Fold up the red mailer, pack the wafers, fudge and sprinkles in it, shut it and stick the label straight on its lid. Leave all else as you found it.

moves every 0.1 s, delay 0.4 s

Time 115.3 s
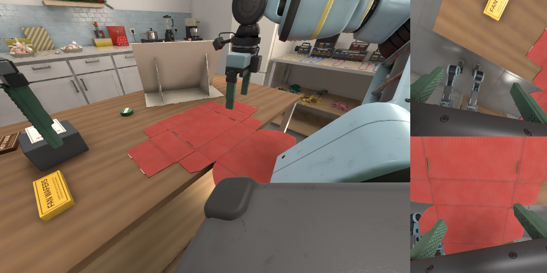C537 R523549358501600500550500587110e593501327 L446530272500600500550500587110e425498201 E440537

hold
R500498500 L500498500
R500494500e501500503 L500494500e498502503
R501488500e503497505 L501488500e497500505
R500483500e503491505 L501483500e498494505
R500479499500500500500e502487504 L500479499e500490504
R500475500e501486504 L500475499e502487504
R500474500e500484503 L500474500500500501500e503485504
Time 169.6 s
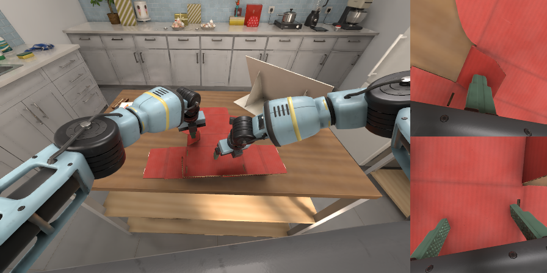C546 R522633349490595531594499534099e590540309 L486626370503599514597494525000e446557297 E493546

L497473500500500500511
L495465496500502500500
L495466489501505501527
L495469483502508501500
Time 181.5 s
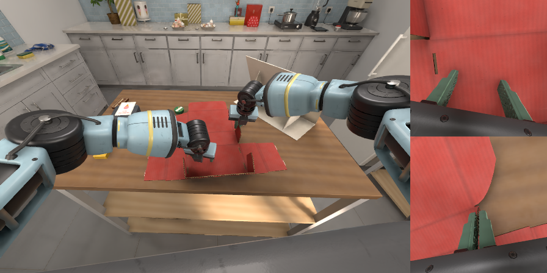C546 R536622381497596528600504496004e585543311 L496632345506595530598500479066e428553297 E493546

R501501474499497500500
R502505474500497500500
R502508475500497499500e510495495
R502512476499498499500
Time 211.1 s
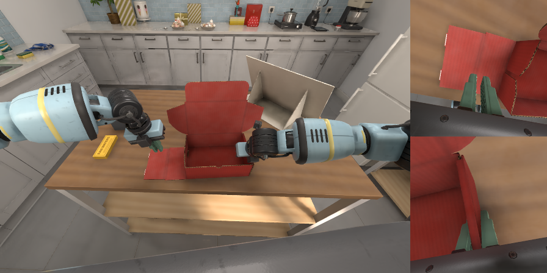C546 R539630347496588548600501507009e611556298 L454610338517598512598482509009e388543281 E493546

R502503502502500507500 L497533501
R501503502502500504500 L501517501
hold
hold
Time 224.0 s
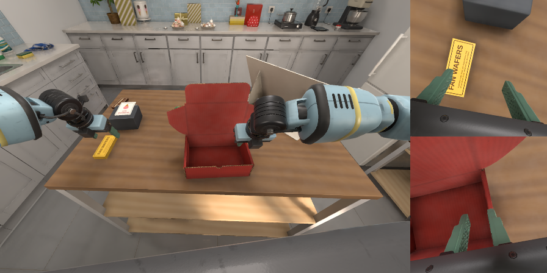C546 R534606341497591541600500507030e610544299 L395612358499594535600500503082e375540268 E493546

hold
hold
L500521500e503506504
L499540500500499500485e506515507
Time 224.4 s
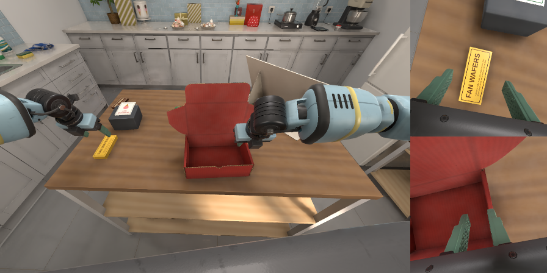C546 R534606341497591541600500507030e610544299 L387612359499594534600500503082e374542267 E493546

L498545499e506519507
L499535500500500500486
L500522499
L501507501
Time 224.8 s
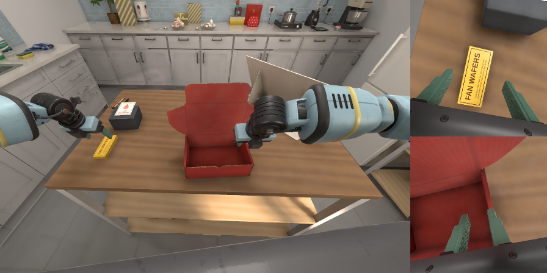C546 R534606341497591541600500507030e610544299 L387619359499594534600500503079e375542268 E493546

hold
L500501499
L499501499500500500489
hold
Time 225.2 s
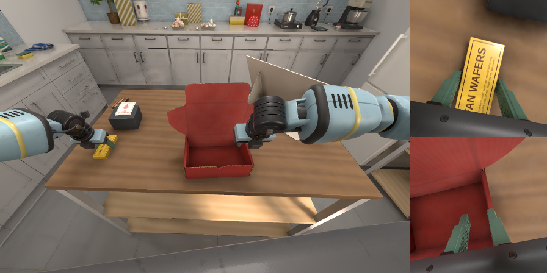C546 R534606341497591541600500507030e610544299 L387631359499594534600500503058e377549270 E493546

L500500500
hold
L500497500500500500496
L500483500
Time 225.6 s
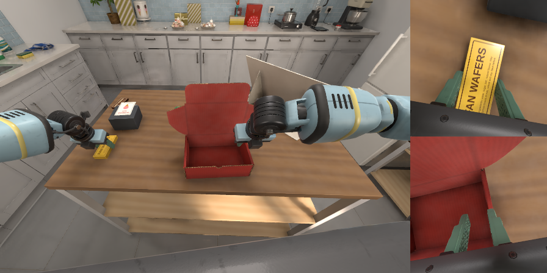C546 R534606341497591541600500507030e610544299 L387631360499594534600500503051e377550271 E493546

L500468500
L501460501
L500463500
L500477500
hold
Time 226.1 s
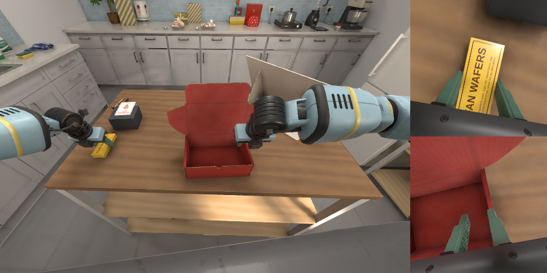C546 R534606341497591541600500507030e610544299 L387626359499594534600500503051e377548270 E493546

L500500500
hold
hold
hold
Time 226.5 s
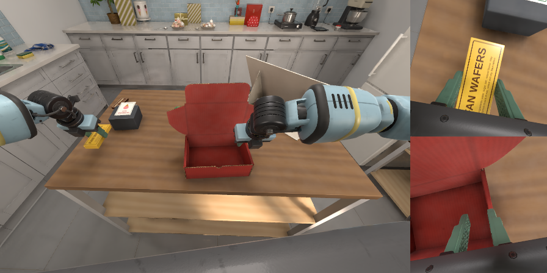C546 R534606341497591541600500507030e610544299 L387614360499594534600500503051e374542268 E493546

L520497496497500500500
L541492491494500500500
L550489489492500500500e514486514
L549490488491499500500e516486514
L549491488491499499500e518489516
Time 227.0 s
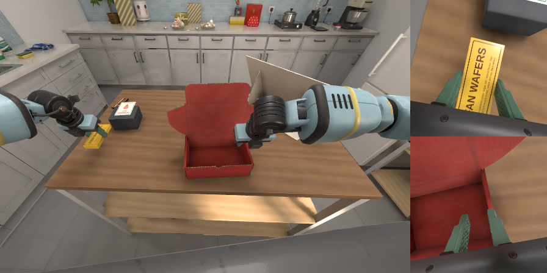C546 R534606341497591541600500507030e610544299 L388614359499594533600500504051e374542268 E493546

L548491489492500499500
L548491489492500500500
L549491490492499500500
L549492491492499499500
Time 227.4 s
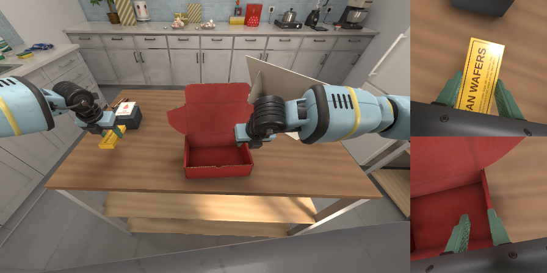C546 R534606341497591541600500507030e610544299 L406610355499597524600500504051e380537273 E493546

L549493492493500499500
L549495493495500500500e529495516
L550495494e530493515
L550495495499500500500e530495513
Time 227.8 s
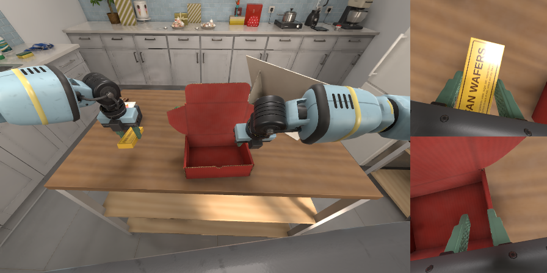C546 R534606341497591541600500507030e610544299 L430605350499599510600500505051e389533280 E493546

L550496495499500499500e531498513
L550497496498500499500e534499512
L549499497
L550498497
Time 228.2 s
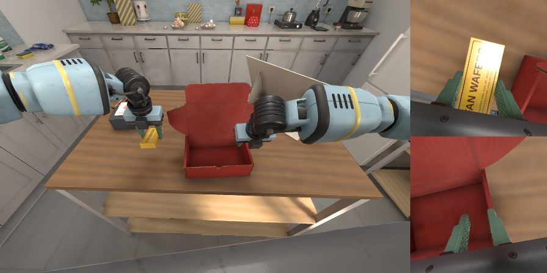C546 R534606341497591541600500507030e610544299 L452603347499600504600501505051e402531288 E493546

L550499496499500500500
L550498497498500500500
L546498498
L528499498
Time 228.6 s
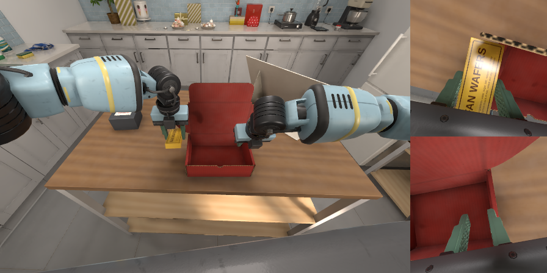C546 R534606341497591541600500507030e610544299 L474602346500600502600500505051e417531293 E493546

L509500499
hold
L499500500
L501502501
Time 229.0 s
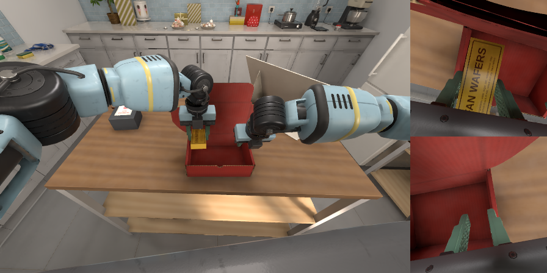C546 R534606341497591541600500507030e610544299 L494601345499600500600501505051e434533297 E493546

L505515503500502500500
L507529505500504500500
L505537503500504500500
L501539501
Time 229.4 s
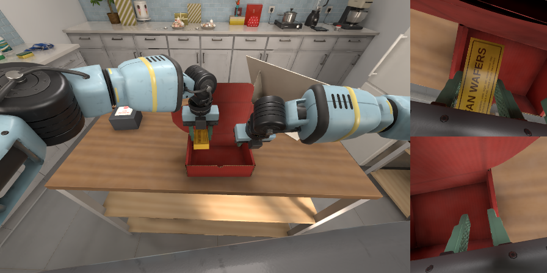C546 R534606341497591541600500507030e610544299 L495601345500600500600500505051e436533297 E493546

L500536500
L500529500e506514500
L500522500
L500518500
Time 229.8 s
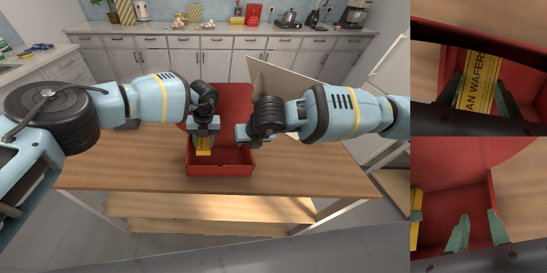C546 R534606341497591541600500507030e610544299 L497614346500600500600500501051e440541297 E493546

L500517500
L500517500500500500510
L500512499
L500504500
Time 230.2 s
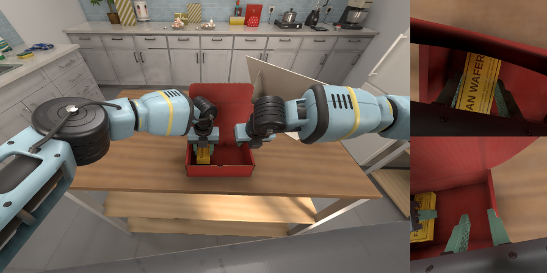C546 R534606341497591541600500507030e610544299 L497626346500600500600500501051e442548298 E493546

hold
hold
hold
hold
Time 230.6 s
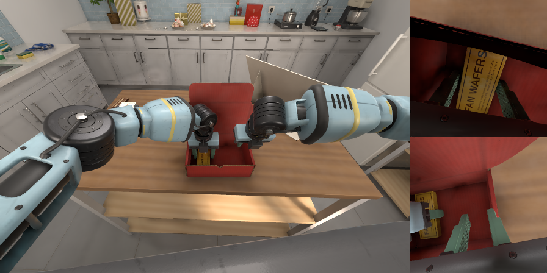C546 R534606341497591541600500507030e610544299 L497632346500600500600500501061e443552297 E493546

L500478500
L500456500
L499447500
L497452498
L484464493
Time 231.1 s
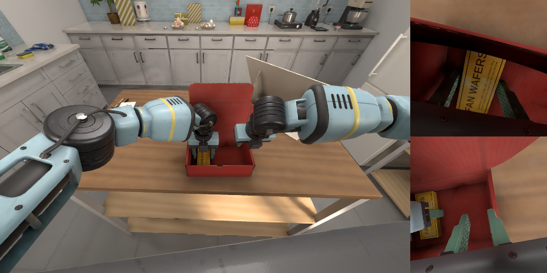C546 R534606341497591541600500507030e610544299 L497632346500600500600500501061e443552297 E493546

L468480487
L457492482e453483494
L453498480e451486490
L452501479e451491487
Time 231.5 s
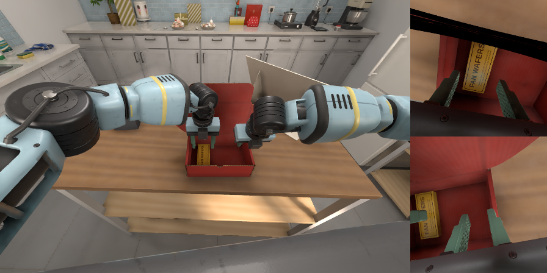C546 R534606341497591541600500507030e610544299 L497611346500600501600500501061e439540298 E493546

L452501480499500500500e452493484
L453502480e455495482
L456501481
L473500488
